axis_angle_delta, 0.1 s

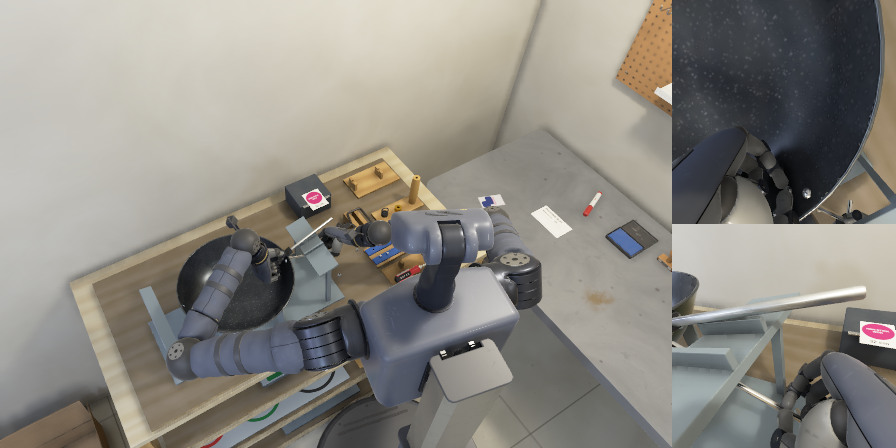R 513 88 93, -12 63 -77, 96 27 6, 0, tips 18 41 105, 19 55 107, 7 45 63, -11 43 56, -22 42 51. L 474 207 166, 24 -81 -54, 14 -52 84, 0, tips 18 -36 106, 19 -54 108, 7 -44 66, -10 -42 58, -22 -41 53. Base. Camera -417 386 1478, 58 -22 -78, -33 -94 2

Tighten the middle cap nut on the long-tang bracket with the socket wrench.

right position: -0.1 -0.1 0.1; rotation: -0.25 0.86 0.45 8.7; thumb: 0.4 2.2 -1.5; index: 0.9 -3.0 -3.2; ring: 0.1 -0.1 0.0; little: 0.0 0.0 0.0
left position: 0.0 0.0 0.0; rotation: 0.21 -0.85 -0.48 5.0; thumb: 0.0 -0.3 -0.1; index: 0.0 0.3 -0.2; middle: 0.0 0.0 0.0; ring: 0.0 0.0 0.0; little: 0.1 0.1 0.1
base: 0.0 0.0 0.0
